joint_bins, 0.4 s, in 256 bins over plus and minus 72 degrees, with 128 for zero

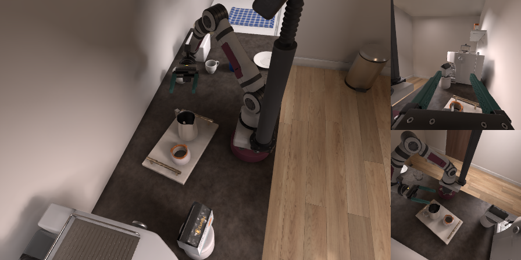R joints 35 42 108 -18 157 -45, 272 14 290, -19 98 9, 98 19 0, 71. Camera -11 640 928, 23 -57 -79, -96 -28 -7

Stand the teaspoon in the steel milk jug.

128 125 128 123 135 124 255
